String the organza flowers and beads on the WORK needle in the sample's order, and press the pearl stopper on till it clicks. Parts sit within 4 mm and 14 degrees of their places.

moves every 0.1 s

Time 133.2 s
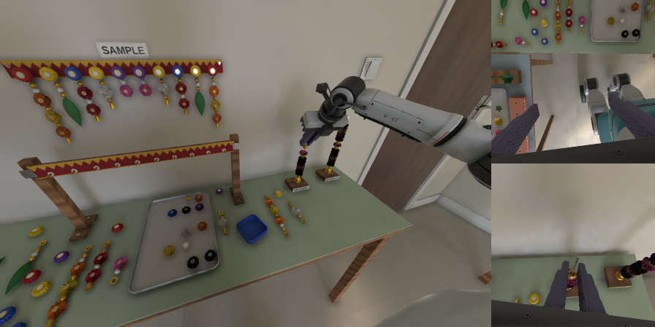C534 R558575399494581558599500510017e611537304 L419535241500600500590500544128e394489173 E474533

R500509500
R500503500
hold
hold
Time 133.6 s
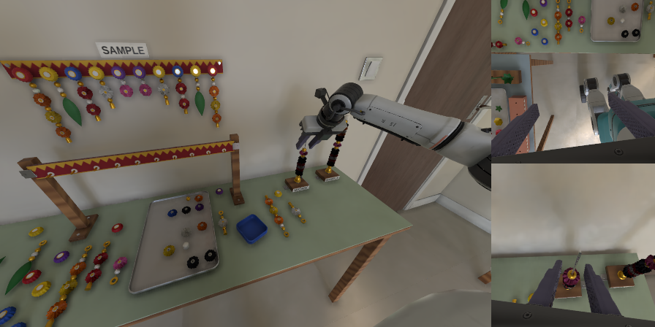C534 R558577399494581558599500510042e611537304 L419535241500600500590500544128e394489173 E474533

hold
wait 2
R501499492
R501499482
R502498469
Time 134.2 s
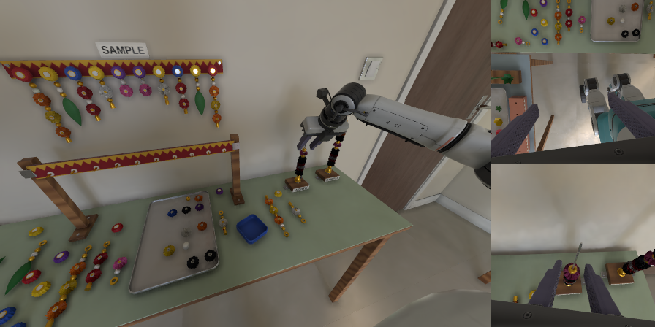C534 R558577395494581558599500510042e613537302 L419535241500600500590500544128e394489173 E474533

R499499459500499500500
R487503457499496500500
R473507460499493500500
R464510465498491500500
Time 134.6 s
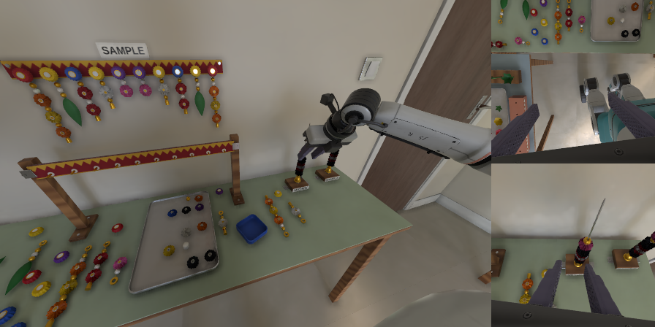C534 R553578377491581558599500516042e619539295 L419535241500600500590500544128e394489173 E474533

R461512468498489500500
R459512470498489499500
R458512471498490499500e489496513
R458513471498489500500
